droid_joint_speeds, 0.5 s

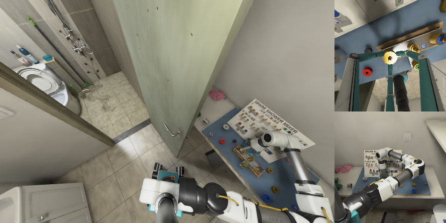R joints 76 100 -72 102 -87 90 10, 358 -548 939, 0 0 -100, -99 15 0, 37, tips 0 -25 198, 21 12 198, -22 12 198. Torso joints 323. Base. Camera 90 -1 1832, 50 8 -86, 15 -99 -1

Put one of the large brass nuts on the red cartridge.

[-0.05, 0.00, 0.05, 0.00, 0.01, -0.01, 2.15, 0.87, 0.000, 0.000, 0.000, 0.000, 0.000, 0.000, 0.000, 0.000, 0.000, -0.003, 0.000, 0.000, 0.000]
